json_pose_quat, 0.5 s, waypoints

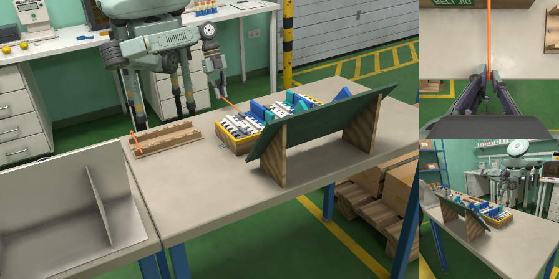R 606 116 909, 34 -1 -94, 0 -100 1, 11. Base. Camera 1792 -378 1462, -81 29 -51, 39 91 -10
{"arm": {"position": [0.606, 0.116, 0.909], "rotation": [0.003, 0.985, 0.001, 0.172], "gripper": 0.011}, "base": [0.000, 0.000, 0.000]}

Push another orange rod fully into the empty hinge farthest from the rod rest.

{"arm": {"position": [0.618, 0.127, 0.903], "rotation": [0.000, 0.985, -0.002, 0.172], "gripper": 0.000}}
